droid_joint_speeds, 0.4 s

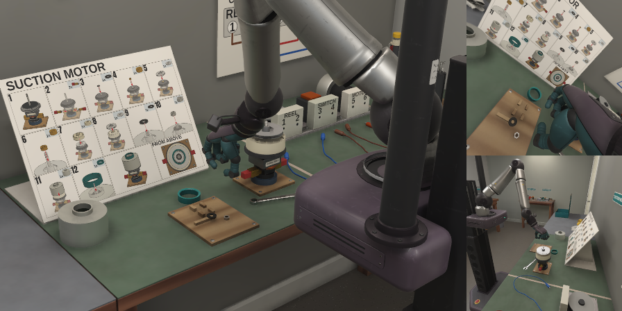R joints -34 48 -36 123 -35 -27 55, 504 32 106, 0 1 -100, 100 -1 0, 17, tips 17 24 107, 17 70 108, 6 43 74, -10 40 66, -22 39 59. Torso joints 787. Base. Camera -594 898 808, 70 -57 -43, -63 -78 2

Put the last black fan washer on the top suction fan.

[-0.22, 0.51, 0.05, -0.16, 0.63, 0.01, 0.12, 0.82, 0.000, 0.000, 0.000, 0.000, 0.000, 0.000, 0.000, 0.000, 0.000, 0.000, 0.000, 0.000, 0.000, 0.000, 0.000, 0.001, 0.000, 0.000, 0.000]
